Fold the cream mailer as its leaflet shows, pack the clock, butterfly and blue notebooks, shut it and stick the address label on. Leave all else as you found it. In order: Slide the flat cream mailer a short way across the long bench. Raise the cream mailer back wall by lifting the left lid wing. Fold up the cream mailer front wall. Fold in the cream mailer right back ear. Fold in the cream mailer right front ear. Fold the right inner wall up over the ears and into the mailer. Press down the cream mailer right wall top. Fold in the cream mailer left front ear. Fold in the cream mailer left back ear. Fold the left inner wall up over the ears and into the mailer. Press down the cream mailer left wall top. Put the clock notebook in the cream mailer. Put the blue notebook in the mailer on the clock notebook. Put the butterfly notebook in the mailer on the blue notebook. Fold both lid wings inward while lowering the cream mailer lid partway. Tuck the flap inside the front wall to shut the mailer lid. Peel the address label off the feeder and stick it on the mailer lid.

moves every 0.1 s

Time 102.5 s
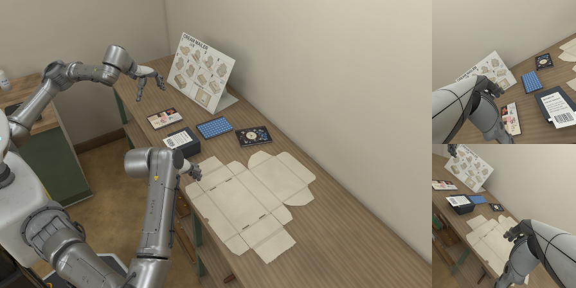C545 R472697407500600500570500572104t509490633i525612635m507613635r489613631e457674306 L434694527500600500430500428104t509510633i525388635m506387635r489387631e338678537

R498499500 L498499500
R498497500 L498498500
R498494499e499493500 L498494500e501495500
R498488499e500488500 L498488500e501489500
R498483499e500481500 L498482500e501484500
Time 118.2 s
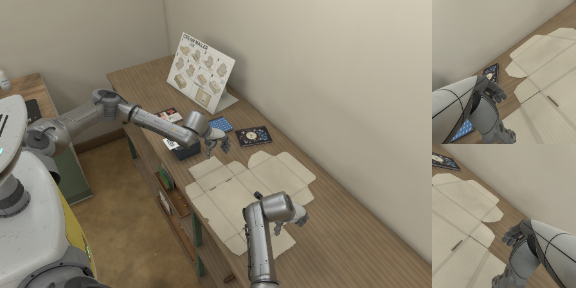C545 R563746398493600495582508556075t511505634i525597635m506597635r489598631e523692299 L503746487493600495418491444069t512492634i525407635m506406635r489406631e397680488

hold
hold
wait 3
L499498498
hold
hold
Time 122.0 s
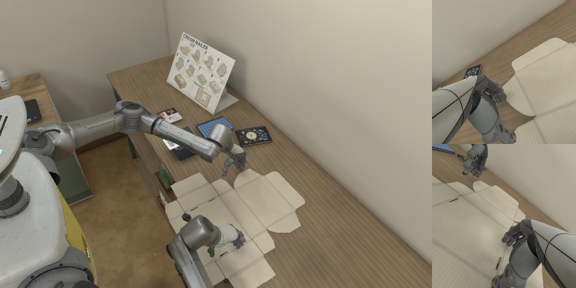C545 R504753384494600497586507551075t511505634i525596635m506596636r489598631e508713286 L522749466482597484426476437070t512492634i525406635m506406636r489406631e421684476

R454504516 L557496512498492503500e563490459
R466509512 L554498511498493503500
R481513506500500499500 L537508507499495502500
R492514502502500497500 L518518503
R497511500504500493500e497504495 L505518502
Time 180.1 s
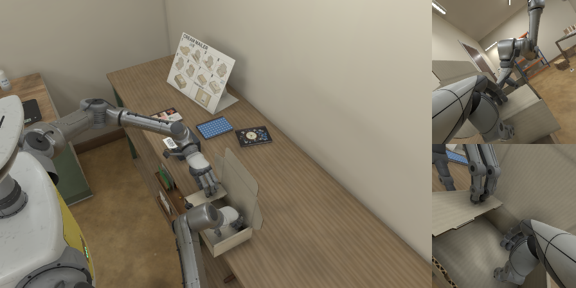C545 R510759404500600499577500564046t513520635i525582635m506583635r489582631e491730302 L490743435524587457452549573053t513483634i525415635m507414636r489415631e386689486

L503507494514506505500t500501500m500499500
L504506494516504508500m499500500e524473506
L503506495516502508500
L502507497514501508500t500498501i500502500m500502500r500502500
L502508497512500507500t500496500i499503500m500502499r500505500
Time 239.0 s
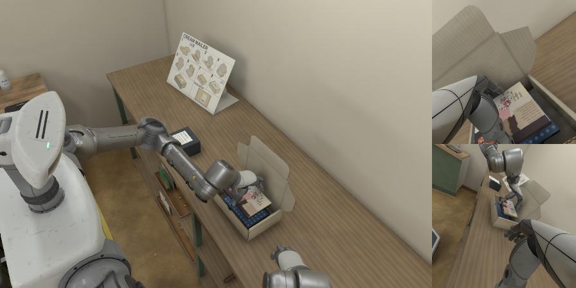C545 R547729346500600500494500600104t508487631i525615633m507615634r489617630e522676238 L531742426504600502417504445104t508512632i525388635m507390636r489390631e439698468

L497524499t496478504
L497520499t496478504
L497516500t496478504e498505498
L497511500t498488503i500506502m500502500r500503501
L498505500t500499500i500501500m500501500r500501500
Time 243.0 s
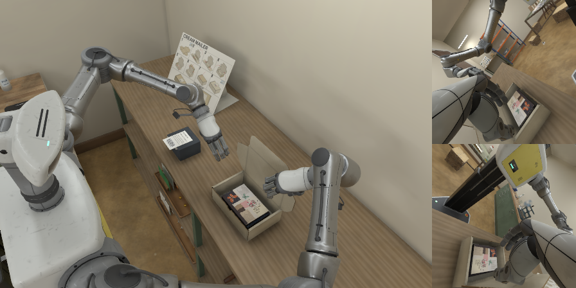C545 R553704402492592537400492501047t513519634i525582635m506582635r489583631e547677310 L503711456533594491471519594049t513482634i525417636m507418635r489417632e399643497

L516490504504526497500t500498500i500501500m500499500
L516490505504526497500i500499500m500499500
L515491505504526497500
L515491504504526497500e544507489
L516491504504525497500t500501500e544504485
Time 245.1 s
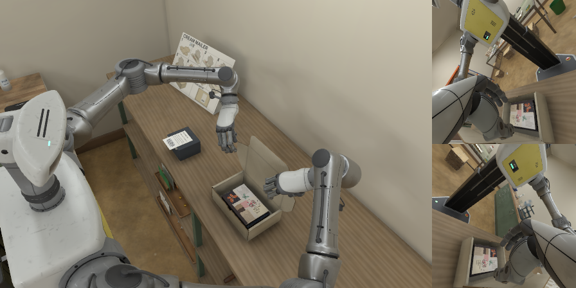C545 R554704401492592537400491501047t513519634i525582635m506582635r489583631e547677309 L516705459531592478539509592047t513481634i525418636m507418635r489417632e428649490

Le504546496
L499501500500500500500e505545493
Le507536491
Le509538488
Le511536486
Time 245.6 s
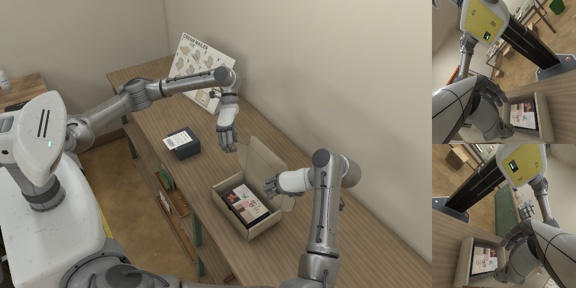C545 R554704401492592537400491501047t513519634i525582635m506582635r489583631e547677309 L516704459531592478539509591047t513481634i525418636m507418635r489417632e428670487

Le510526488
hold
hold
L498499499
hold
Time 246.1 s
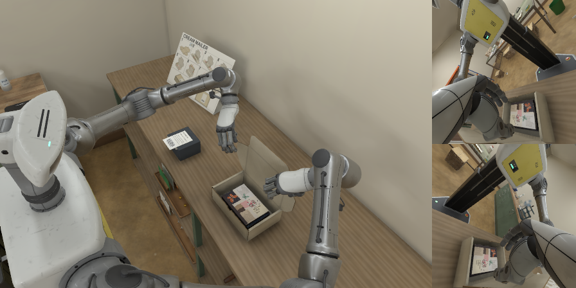C545 R554704401492592537400491501047t513519634i525582635m506582635r489583631e547677309 L516705459531592478539509592047t513481634i525418636m507418635r489417632e430677484

L499499499
R508502507 L510501505
R520505518500499500500 L525505512
R523514521 L528515513500499500500
R517524516t500501500 L519525509t500499500i500501500r500501500
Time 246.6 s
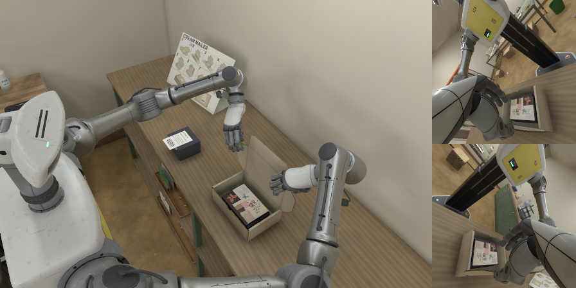C545 R560707406491592537400491500047t513519634i525582635m506582635r489583631e546675319 L524708463531592477539509592047t513481634i525418636m507418635r489417632e438675480

R506526507499503500500t500504499i500499500r500498500 L507525502501496501500t500496500i500502500r500502500
R497519500498508500500t500501500i501500500r500499500 L498518497500492502500t500499500i500501500r500501500
R493510497496512501500t500503500i500497500m500497500r500497500 L495509494500488504500t500497500i500504500m500503500r500503500
R493503497495515503500t500506500i500496500m500498500r500495500 L495502494499485505500t500493499i500504499m500502500r500506500
R493500498495517504500t500499500i499500500m500500501r500498500e501503487 L496499494498483506500t501483496i499509498m500504499
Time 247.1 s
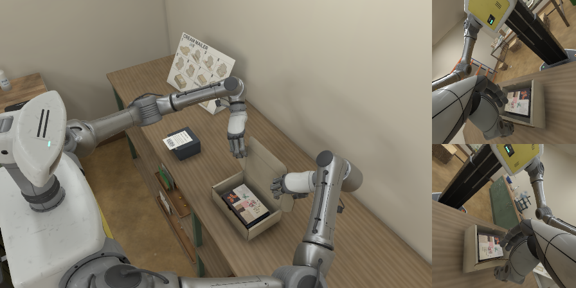C545 R561716408494594533402488515041t514523634i525580635m506580635r489580631e545680318 L525716463529594482523512597040t514477634i525422635m507420635r489421632e436681480

R493499498495518505500t500501500i500498500m500498500r500498500 L496499495497482507500t502475493i499513497m500506498
R492498498495518506500t501504500i500495500m500495500r500496500 L496499493496482507500t502477493i499512497m500506498r500504499
R492498498496518507500t501504500i500495500m500494500r500495500 L496498492495482507500t501483495i500506499
R492498499497518508500t500499500i500495500m500495500r500495500 L496498492494482506500t500486495i500503499m500502500
R491498500498518509500t500499500i500495500m500495500r500495500 L497498491493482505500t500486494i500503499m500502500
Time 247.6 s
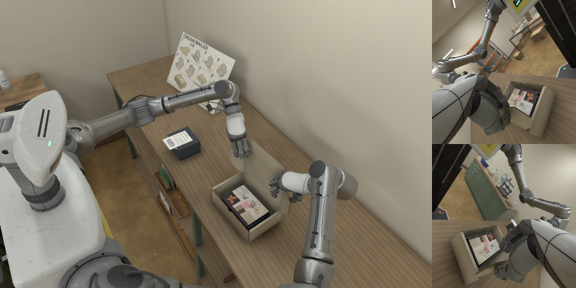C545 R557716407493596527414481548035t514523634i525575635m506575636r489574631e545683308 L523716460522596483489519598012t517459630i524435632m507427633r489423631e428685482

R491498500499517509500i500495500m500495500r500495500 L498498492492482504500t500485493i499504498m500502499r499505499
R491499500501517509500i500495500m500495500r500496500 L498498492491482503500t500487494i500503499
R492499501503517509500i500495500m500495500r500496500 L498498493491482501500t500484494i499508498m500508499r499505499
R493500501503516508500t502516497i499495498m500498498r500495500 L498498493491484500500t500486495
R494501501504512506500t503529493i499489496m500495497 L499499494493488498500t500485494i499510497m500507499
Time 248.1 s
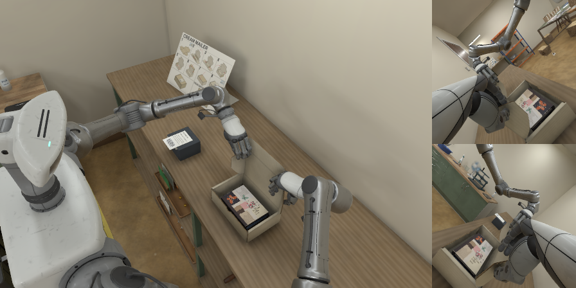C545 R554715408487594530436469571028t514522634i524566635m506567635r489568632e543689299 L522716456523594476459532586000t519451628i523438632m507434632r489426631e418691483

R494502501505509503500t504538487i498485493m500493496 L499500495496491496500t500484493i499513496m500505500r499503499e488508500
R495501501506506500500t503530489i499489496m500494498 L499501495498494495500t500483493i499514496r499502500
R495500501506504499500t501521491i499491497m500493498r500498500 L499502495499496494500t501483493i499515495r499502500
R496500501506503498500t501518493i499489497m500495500r500495500 L499503496499496494500t501482492i499516494m499504499
R496501502506503498500t501518492i498486495m500495499r500494500 L500503496500496494500t501481491i499518493m499505499r499501500
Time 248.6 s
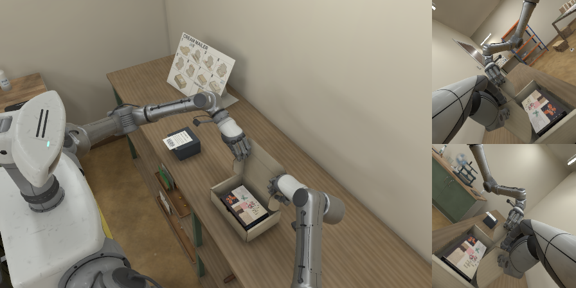C545 R552716409490591540445461574000t518544630i524558632m506559632r489563632e540694293 L523716454533591475453539579000t519450629i523437634m506437633r490430631e411695483

Rt501520491i498485494m499494499r500494500 Lt501481491r499501500
R498501501502501499500t501522491i498484494m499494499 L500503497500499498500t501481490
R494504498504500495500t501522491i498483493 L496506495503500494500t501480490i499518492r498501500
R488509492508500488500t502524490i497482492m500493498e491511480 L489510490508500488500t501480490
R483512488511500484500t502523489 L483514487511500484500t501480490
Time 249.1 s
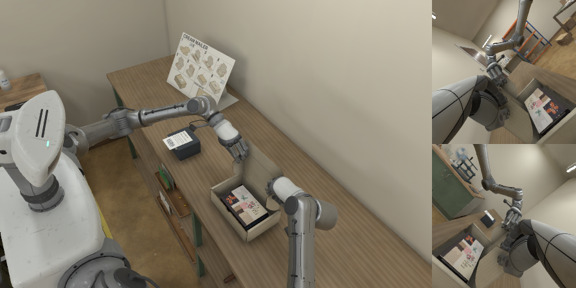C545 R549717409499588548443460572000t518544631i524558634m506558634r489558632e537697287 L521717452544588480456540580000t519450629i525438634m506438633r490431631e405699483

R481514488512500483500t501523490i497481491m500493497 L483516486511500483500t501480490
R483516490512499483500t502523489 L484517487511500484500t501480490i497519491
R485518490512499483500t502524489 L486519488512500484500t501480490
R486519490512500483500t502523489i499480490r499499500 L487521488512500483500t501480490
R486519491511500483500t501523489 L488522489511500483500t501480490
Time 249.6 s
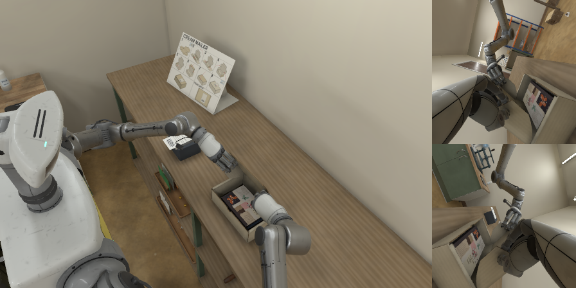C545 R542724403524573565432465564000t518544631i521558634m506557634r489558632e526708273 L513723447569572497468535588000t519451630i527438634m506438633r490429631e387710477

R486519492511500483500t501523489m500493496r500500501 L488522490511500484500t501480490
R488520493511500483500t501523489 L489523491511500484500t501480490i494519491
R490519494511500484500t501523489 L491522493511500485500t501480490
R492518495509500486500t501523490 L494521494509500487500t501480491
R493517496508499487500t501523490 L495520495508500488500t501481491
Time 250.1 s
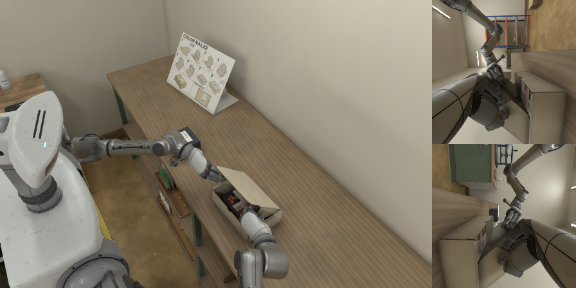C545 R537732400542550576423474559000t518544631i521557634m506557634r489558633e514717264 L508732444586550508476526594000t519450630i522438634m506438634r489430631e374719468

R494516497508500488500t501523490 L495519496508499489500t501483492i499518492
R496511498506500492500t501523489 L497514498506499492500t500492496i500509497m500502499r500501500
R497505499502500496500t501523489 L499507499t500500499i501500500m500500499r500499500
R499501500t500523489r500501500 Lt500501500m500499500
Rt500523489 Li500499500r500499500
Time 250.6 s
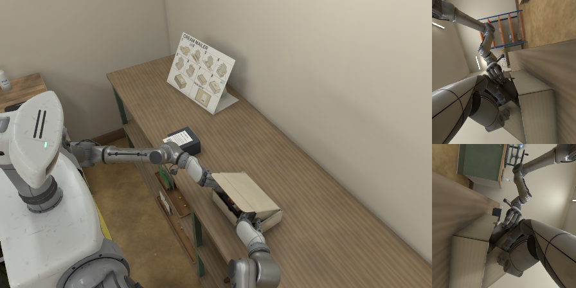C545 R535736399547539579420480557000t518544631i521557634m506557634r489558633e510719262 L507736443592538512478521595000t518452630i523436635m506437633r489429631e370722465

Rt500522489i499479489 Lt500501500m500499500r500498500
Rt500522489 Lt500501500i499498500m500498500r500497500
Rt500522489i498480489 Lt499508501i500494500m500494500r500493500
Rt500523490i496481490 Lt497514503i501493500m500494501r500493500
Rt500523490 Lt497517504i502495501r499494500
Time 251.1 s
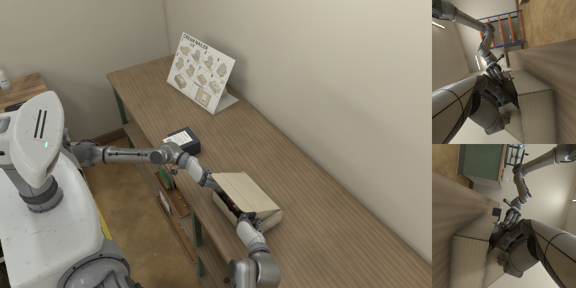C545 R536736399547539579420480557000t518543631i525556634m506557633r489559633e510719261 L507736443591539512478521595014t517461631i523431635m506431634r489423631e370722465

Rt500523490 Lt497515503m501497501r499498500
Rt500523490 Lt499505502r500501500
Rt500523490 Lt500499500i501500500r500502500
Rt500523490 L497499499
Rt500523490 L494497497
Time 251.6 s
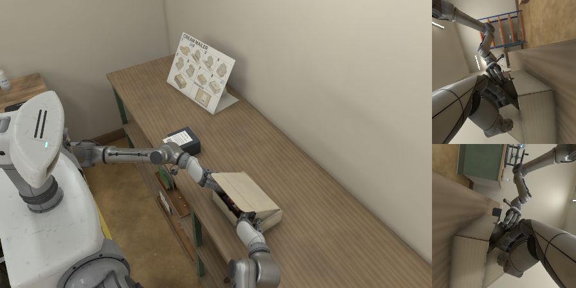C545 R535736399547539579420480557000t518543631i525556634m506557634r489559633e510719262 L507736443591539512478521595026t515471634i525429635m507428635r489422631e370722465

Rt500523490 L488493493
Rt500523490 L481489489t500501500i500499500m500498500
Rt500523490 L475488492t499505500i500495500m500495500r500496500
Rt500523490i495481490 L472489501500500501500t499508500i500492500m500492500r500493500
Rt500523490 L471492516498500502500t498510500i500490500m500490500r500490500e474477514
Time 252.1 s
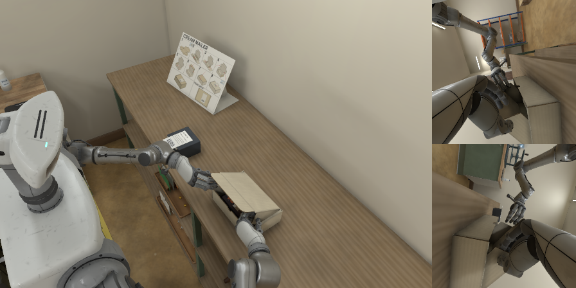C545 R535736399547539579420480557000t518543631i525556634m506557634r489560633e510719262 L497732440591539513478520595035t514475634i525424635m507423635r489419631e360720464

Rt500523490 L472493531496500504500t498510500i500489500m500489501r500489500e474467521
Rt501523490 L484488531491496508500t498511500i500489500m500489500r500489500e488471520
Rt501523490 L501479520486491514500t499509500i500491500m500491500r500492500e507487514
Rt501523490 L513474511482488518500r500496500e523502508
Rt501523490i495481489 L517471508480487519500r500500501e531508506
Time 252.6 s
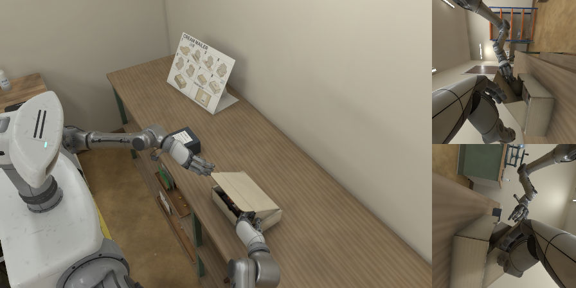C545 R535736399547539579420480557000t518543631i525556634m506557634r489560633e510720262 L492725452580558512463532587065t512489634i525409635m507408635r489404631e357710472

Rt501522490 L518471508479487519500r500502500e536506507
Rt501522490i495480489 L517472508479487519500r500503500
Rt501522490 L517473506480486519500
Rt501522490 L518474502481485517500
Rt501522490 L520478493484481514500
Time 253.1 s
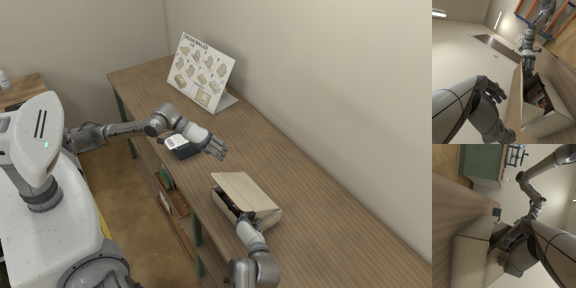C545 R535736399547539579420480557000t518543631i525556634m506557634r489560633e510719262 L501712455553585502432541560066t512490634i525408635m507408635r489407631e377711477

Rt501522491 L522484481487477510500
Rt501522491m499492496 L523488470490473507500e554533471
Rt501522491 L525490464492471504500e561536461
Rt501522491 L525491462494470504500e567530456
Rt500519492i496482490m500493496 L525491461494470504500
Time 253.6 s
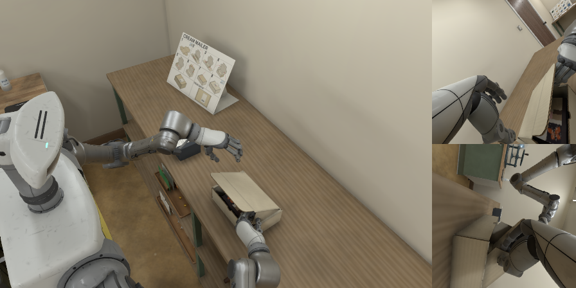C545 R535736399547539579420480557000t518543632i525556634m506557634r489560633e510720262 L512706441539592507408538513066t512490634i525408635m507408635r489407631e406724462

Rt500509497i498491496m500497498 L526491461494469504500
Rt500499500i499500500m501500500r500501500 L526491461495469504500
Ri500501500m500501500 L525491461495470504500e566487462
Rt500499500r500501500 L525492462494471504500e561473477
Ri500501500m499501500r500501500 L519497471496477503500e545475486
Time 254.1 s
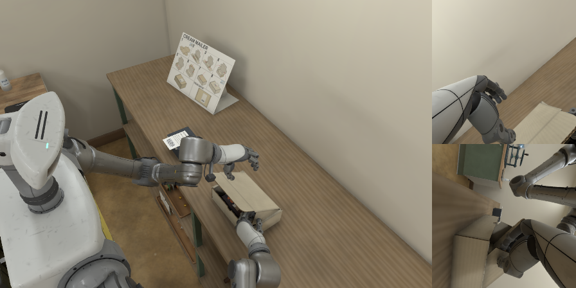C545 R536736399547539579420480557001t517541632i525558634m506559634r489561633e510719262 L526702422526596513414529458066t512490634i525408635m507408635r489407631e440722441

Rt500499500i500502500m500502500r500502500 L510503482498486502500e525488487
R493496498t499494500i500508500m500507500r500506499 L503505492499494501500
R486491492t498488501i500511500m500511500r500511499
R480488487t498488502i500510501m500509501r500508499
R478487484t499495502i500504501m501504501
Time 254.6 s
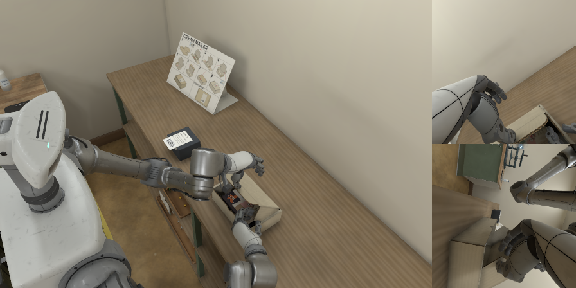C545 R531734396547539579420480557023t515530633i525569634m506570635r489571632e506721259 L529703417522596515420526447066t512490634i525408635m507408635r489407631e446719438

R490489475500500501500t499497501i500505501m501504501r500504499e495488476
R508493465499500502500t499496500i500507500m500507500r500506499e512463465
R519497465499500507500t499492500i500510500m500510500r500509500e523450466 Lt500501500
R521498474498502513500t498489500i500511500m500510500r500510500e522456478
R514498486498502512500t498489500i500511500m500511500r500511500e515473490
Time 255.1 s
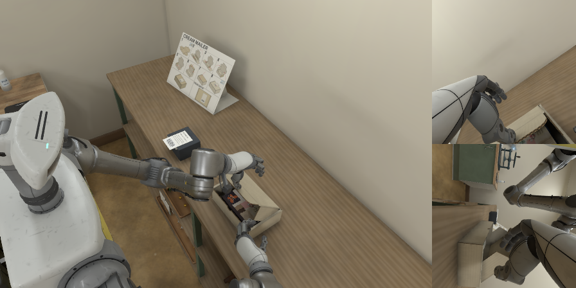C545 R535731381543545578424472558043t514521634i525580635m506581635r489581631e510705244 L529703417522596515419526447066t512490634i525408635m507408635r489407631e446719438

R505498496499501506500t498489500i500511500m500511500r500511500e507489497
Rt498489500i500511500m500511500r500511500e503498500
Rt498489500i500511500m500510500r500511500
Rt498489499i500511500m500510500r500511500
Rt498489499i500510500m500511500r500510500
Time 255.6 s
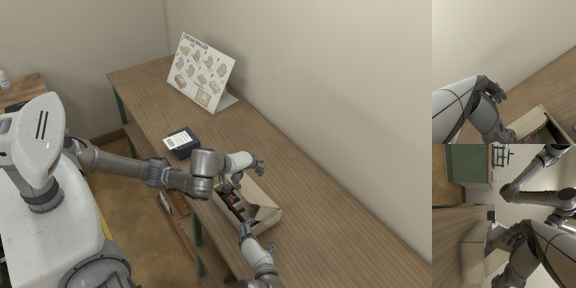C545 R536731380542548577426469559079t511503634i525598635m507598635r489599632e511702243 L529703417522596515420526447066t512490634i525408635m507408635r489407631e446719438

Rt498489500i500510500m500511500r500510500
R497499501t498490499m500511500r500509500 L498499501
Rt499491497i500510498m500511498r500511498
R498499501t499490495i500511496m500511496r500511496
Rt499489494i500512494m500511494r500510495
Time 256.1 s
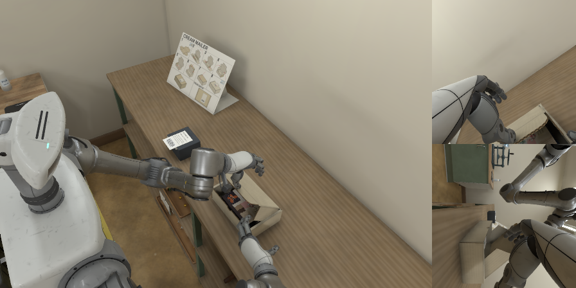C545 R536731380542548577426469559104t508487631i525615633m507616634r489616630e511702243 L529703417522596515419526447066t512490634i525408635m507408635r489407631e446719438

Rt499488495i500511493m500510494r500511493
Rt498488495i500511492m500510492r500511493
R498499501500501501500t499492497i500508494m500508494r500508494
R502499503499503511500i500505497
R507499505498505522500
